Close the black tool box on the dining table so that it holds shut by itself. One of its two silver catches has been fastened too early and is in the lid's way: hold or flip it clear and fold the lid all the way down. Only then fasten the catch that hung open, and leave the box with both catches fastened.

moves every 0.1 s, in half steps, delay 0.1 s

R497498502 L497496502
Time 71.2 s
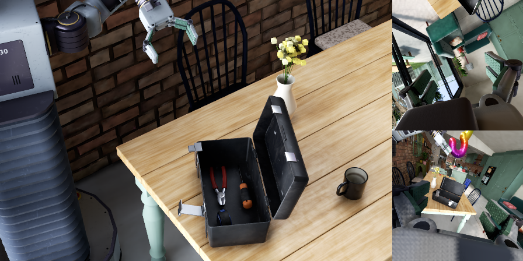C544 R354780513594506533533497406112e260844557 L483751592547549427588483545112e447765725

L507504500495494503500
L523514499488482508500
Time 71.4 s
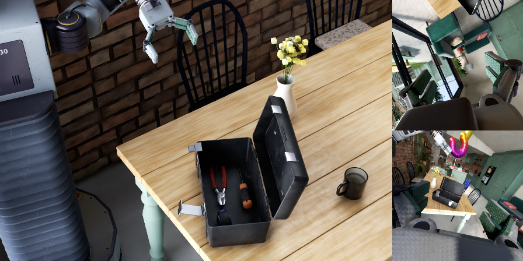C544 R354780513594507533533497406112e260844557 L484751592547549427588483545112e447765725

L537522498484474513500
L542524499483470514497
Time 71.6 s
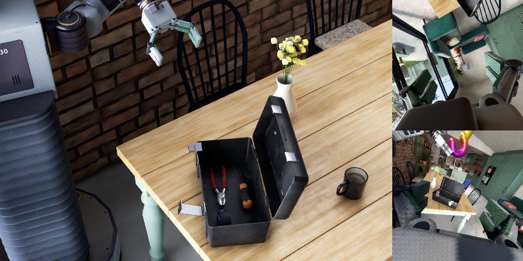C544 R354780513594507533533497406112e260844557 L487753592551547428584489553112e446765726

L542526499483468514500
L540528500483468514497
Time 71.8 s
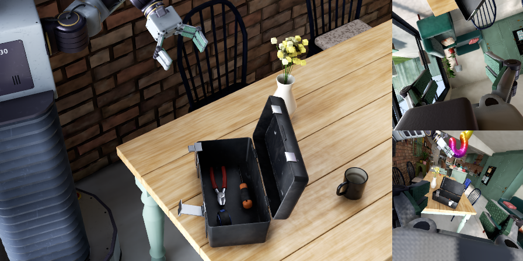C544 R354780513594507533533497406112e260844557 L492756592556546431578497562109e446763726

L540530500481468515500
L539530501481468515500
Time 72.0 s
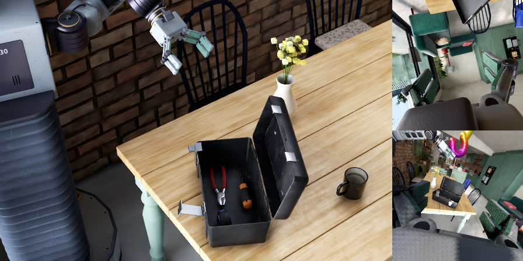C544 R354780513594507533533497406112e260844557 L497760591561545435571505570108e447761725

L536532500481470515500e524500482
L534534501483470514500
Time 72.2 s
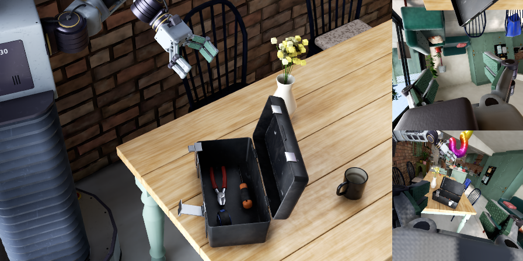C544 R354780513594507533533497406112e260844557 L501763591566544439562514577108e448760724

L533536503483468514500
L531538504483468514496
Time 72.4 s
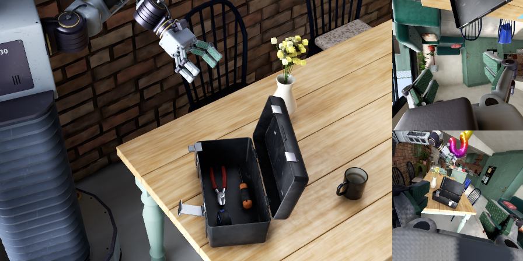C544 R354780513594507533533497406112e260844557 L505767591570544444552522582108e450761722

L529542505481468515500
L526546507481468515496
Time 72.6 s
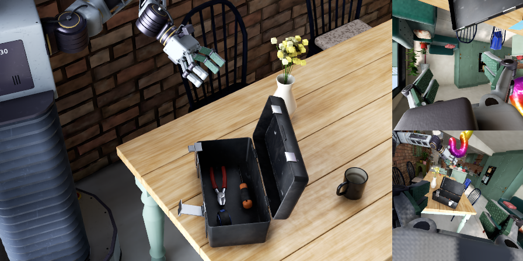C544 R354780513594507533533497406112e260844557 L509772591574544449541530586104e453761720

L520550509483468514500e528508477
L515552509483468514500e530514476
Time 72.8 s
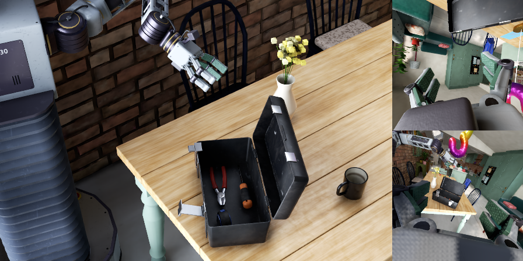C544 R354780513594507533533497406112e260844557 L512777592577545455529539588103e455761718

L512554511481468515500
L509556511481470515500
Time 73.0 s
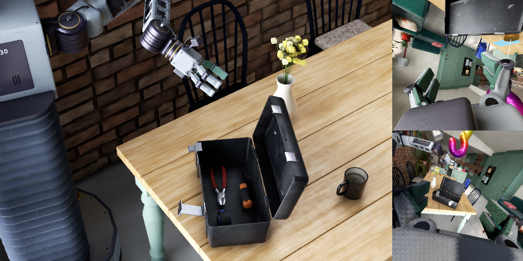C544 R354780513594507533533497406112e260844557 L514783592579547461517546587102e458762716

L506558513483470514497
L502560513483468514500
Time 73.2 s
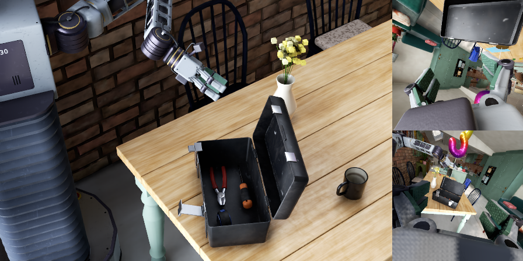C544 R354780513594507533533497406112e260844557 L515790593580549466505552585101e459763714

L497562514483468514500
L493562514483468514500
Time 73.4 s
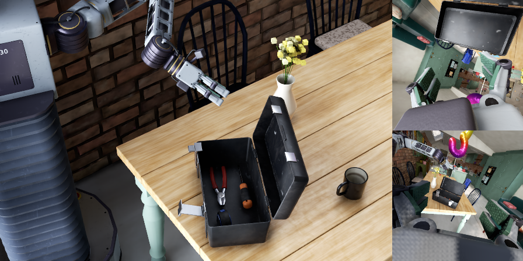C544 R354780513594507533533497406112e260844557 L515795594581550471495556583099e462763712

L489564517481468515500
L487566516481470515497e521516477
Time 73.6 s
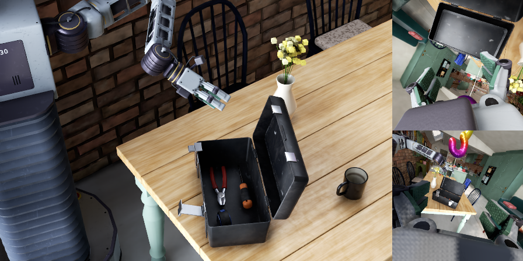C544 R354780513594507533533497406112e260844557 L515803596582553478480562576100e464763710

L482566516481470515500
L478564517484470515500
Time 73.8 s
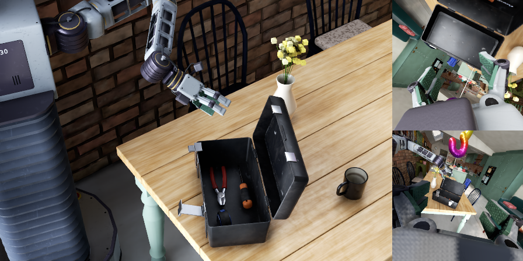C544 R354780513594507533533497406112e260844557 L514809597581556482471565570096e465765708

L473564518484468515500
L470564517481468515500
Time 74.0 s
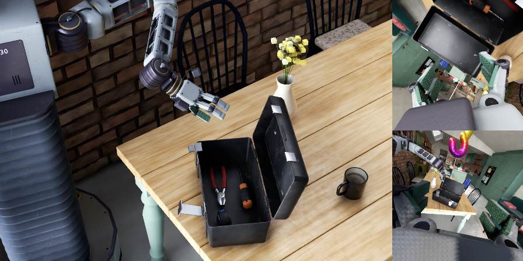C544 R354780513594507533533497406112e260844557 L511818599579560488458568560096e467766706

L469562515481468515500
L467560515482470516497
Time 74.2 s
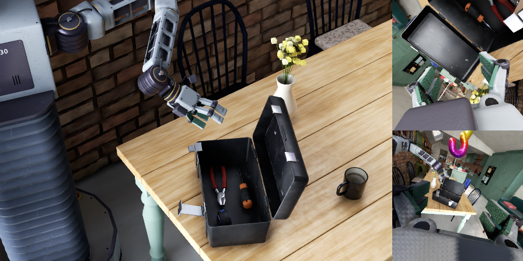C544 R354780513594507533533497406112e260844557 L509825601577563493448569550096e469767704

L464560514482470516500
L462560515483470514496
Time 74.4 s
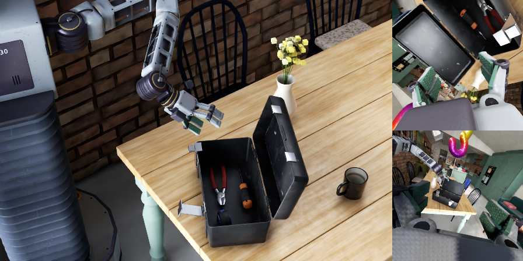C544 R354780513594507533533497406112e260844557 L505832602574568497439569539094e470767702

L460560516483470514500e514518477
L458560516482468516500
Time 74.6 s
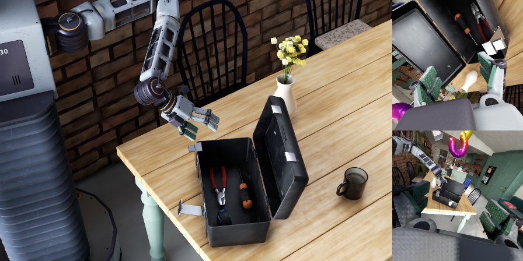C544 R354780513594507533533497406112e260844557 L502839604570571500432568527092e472768700

L457558514482468516500
L458556516481470515500
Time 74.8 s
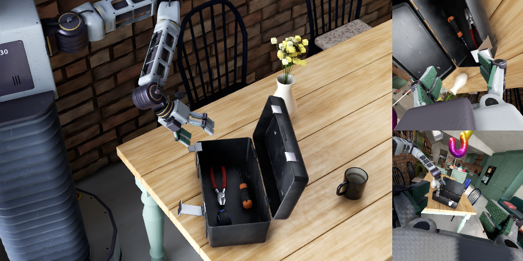C544 R354780513594507533533497406112e260845557 L497845605566575503425565514092e473770699

L459552515483472514500
L464544511486476512500
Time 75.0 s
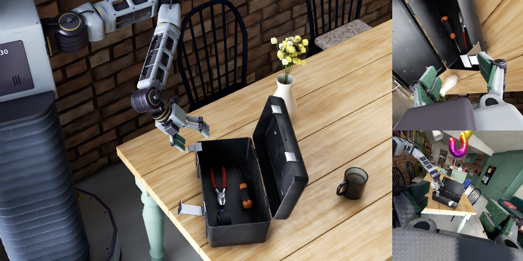C544 R354780513594507533533497406112e260844557 L493852607561579505421561502092e473771697

L476526506491484508500
L488510503
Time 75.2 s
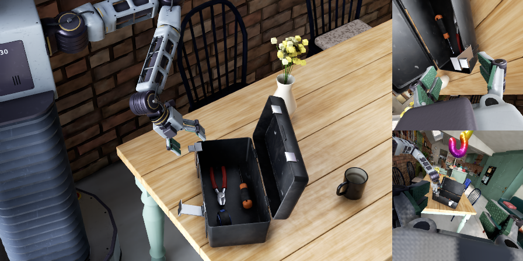C544 R354780513594507533533497406112e260844557 L491855607559581506419559494092e474771696

hold
hold
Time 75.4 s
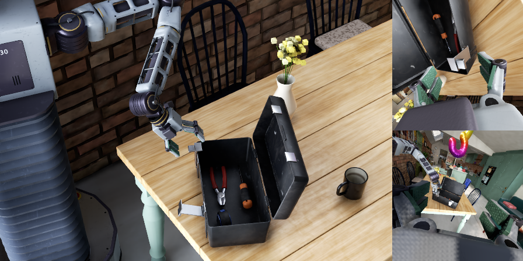C544 R354780513594507533533497406112e260845557 L489857607557582506419557491092e474771696

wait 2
L498494501
L497492502
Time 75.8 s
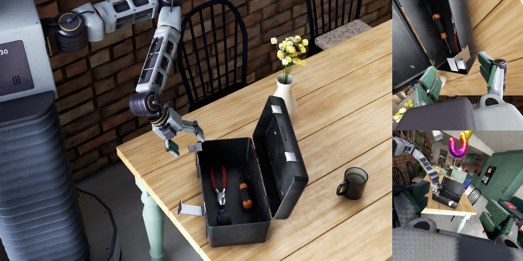C544 R354780513594507533533497406112e260845557 L489857607557582506418557491092e474771696

hold
hold
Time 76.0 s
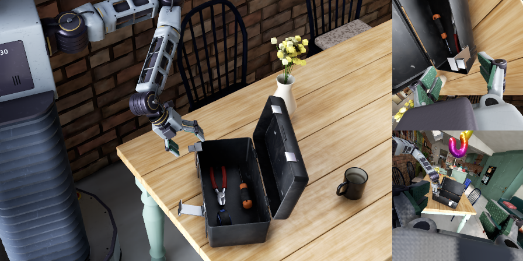C544 R354780513594507533533497406112e260845557 L489857608557582506418557491092e474771696

L498496501500500500497
hold
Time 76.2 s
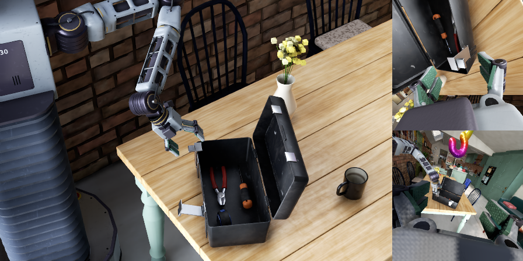C544 R354780513594507533533497406112e260845557 L489856608557582506418557491092e474771696

hold
hold
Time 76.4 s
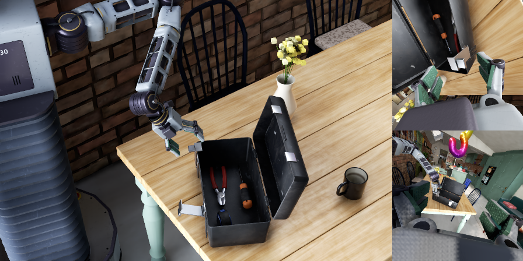C544 R354780513594507533533497406112e260845557 L489856608557582506418557491089e474771696

L506518501498500504490
L516542502498500511478
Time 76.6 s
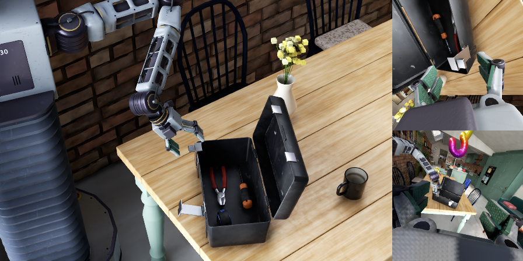C544 R354780513594507533533497406112e260845557 L489857607557582506418557491087e474771696

L528568503499500520500
L537582505496502524487
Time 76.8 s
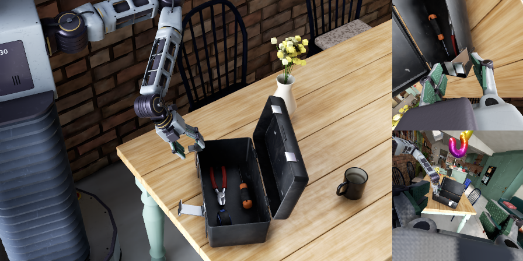C544 R353780513594507533533497406112e260845557 L492863608552585506415553491067e474771696

L535576506496502524500
L523560506497500521476
